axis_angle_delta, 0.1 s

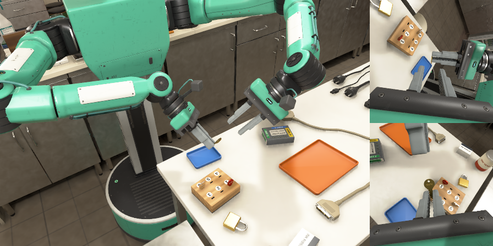R 591 79 122, 56 42 -72, 79 -53 30, 7. L 619 151 175, -27 -68 -68, -64 -40 66, 30. Camera 1091 -171 627, -74 28 -61, 41 91 -10

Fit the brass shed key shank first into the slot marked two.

right position: 0.1 0.1 0.1; rotation: 0.63 -0.53 -0.56 4.0; gripper: 0.5
left position: -0.3 -1.1 -1.0; rotation: -0.03 0.36 0.93 3.7
